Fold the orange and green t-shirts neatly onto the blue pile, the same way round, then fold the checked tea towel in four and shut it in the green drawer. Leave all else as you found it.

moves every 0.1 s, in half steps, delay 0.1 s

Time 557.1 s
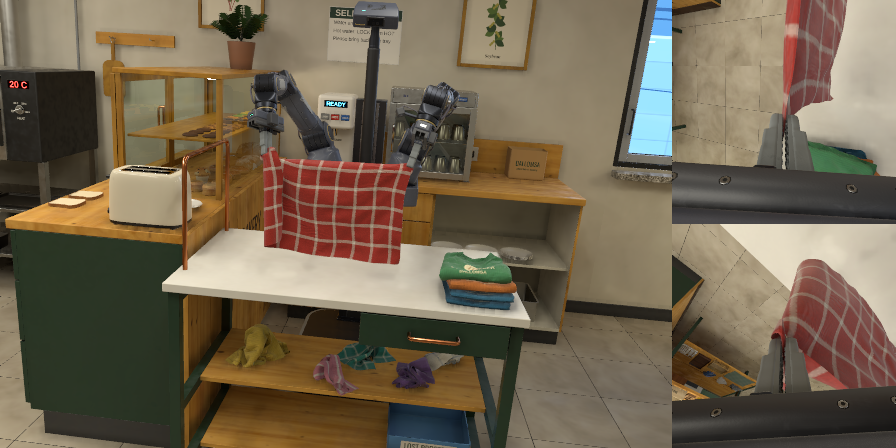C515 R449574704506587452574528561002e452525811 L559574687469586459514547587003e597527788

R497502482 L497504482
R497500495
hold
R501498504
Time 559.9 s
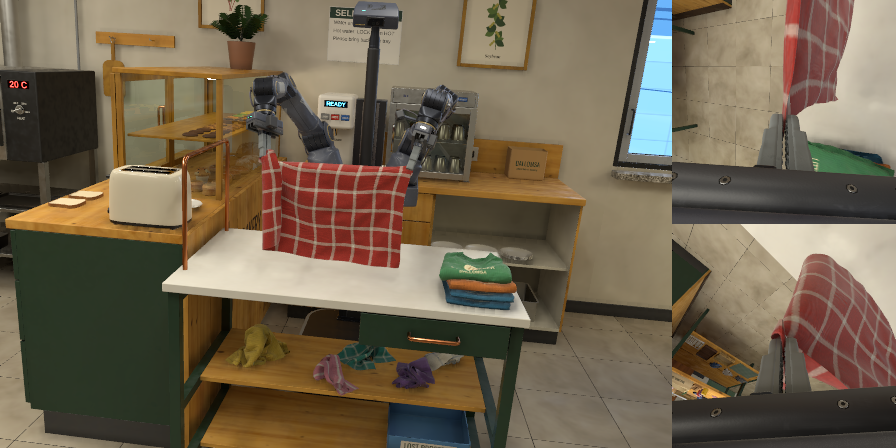C515 R449574702506586449574530560002e452526810 L558574685469584456514549586003e597528787

hold
hold
hold
R500510506 L503510505
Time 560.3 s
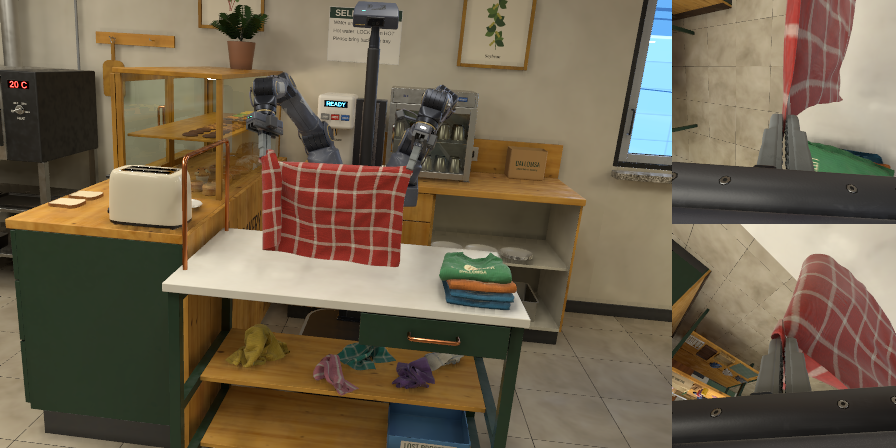C515 R449574702506586449574530560002e452526810 L558574685469584456514549586003e597528787

R500522508 L502522509
R500526508 L502524509
R501526511 L503526511
R504528528502500501500 L504528528502498501500
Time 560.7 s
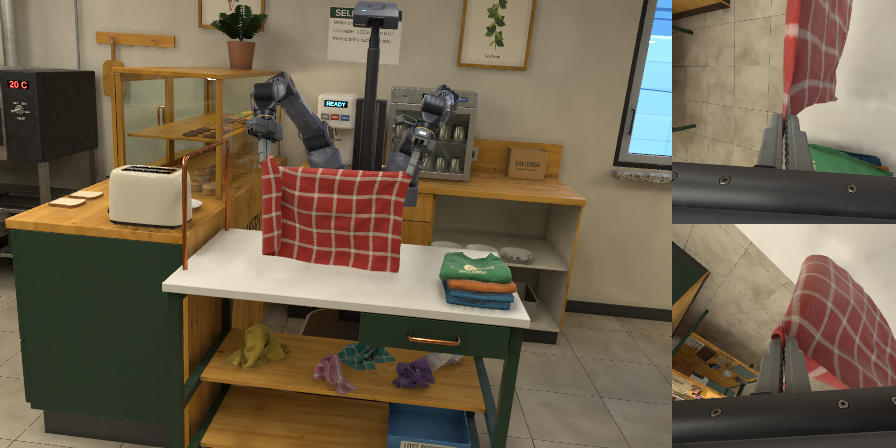C515 R449579703506586449574530560002e451526811 L558579686469584456514549586003e598527787

R507530548504500499500 L507530548504498501500
R508530559506500500500 L509530557506500500500
R508532559508500500500 L510534559507500498500
R507534554509500498500 L509534555507500498500
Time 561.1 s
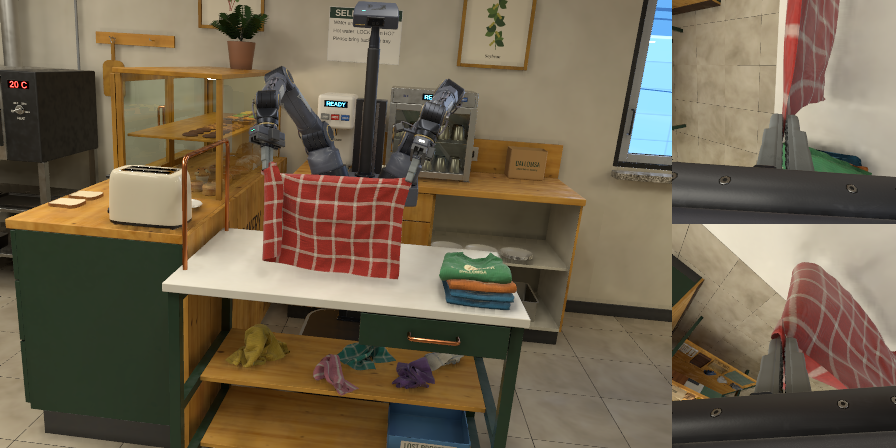C515 R450586712506588452574528561002e449521817 L560586695469586459513546588003e603523792

R507534554507500498500e486488525 L509532555506500500500
R507532556506500500500e486488525 L507532554506500500500
R507532556506500500500 L507532554507500498500
R506534552506502500500 L508536552509500498500
